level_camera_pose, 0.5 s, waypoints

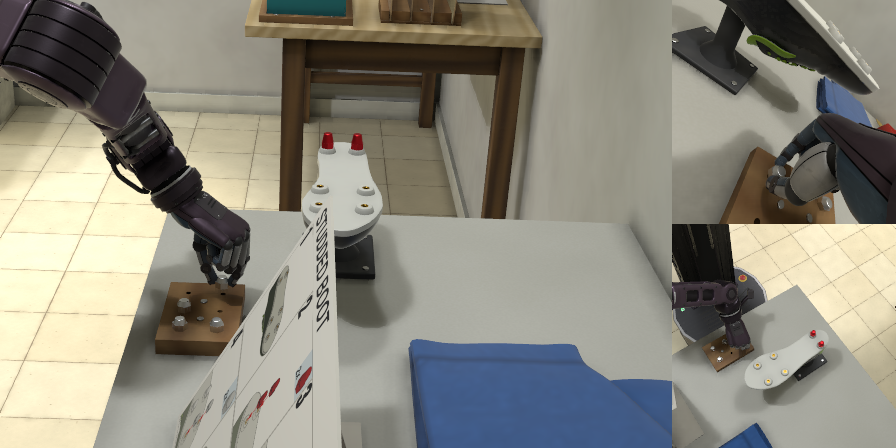R -112 657 1223, 0 100 0, 98 0 -17, 5, tips 13 26 104, 14 50 105, 6 37 54, -8 33 49, -18 33 44. Base. Camera 1499, 2 43 90, 100 -4 0
R472664556500600500598500483005t500500500i500500500m500500500r500500500l500500500 B500500500

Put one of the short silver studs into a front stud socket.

R478639557500600500599500489000t501509497i501491497m500501498r500501499l500501499
